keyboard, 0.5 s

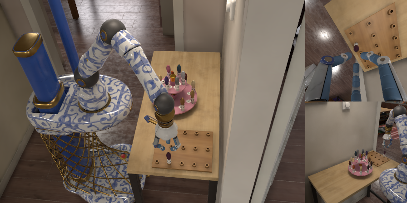R -33 1103 787, 0 100 0, 91 0 42, 27, tips 0 -21 146, 18 11 146, -18 11 147. Base. Camera 2070, -6 73 68, 100 9 0

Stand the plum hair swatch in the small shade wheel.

> a1 f30 s1 q1
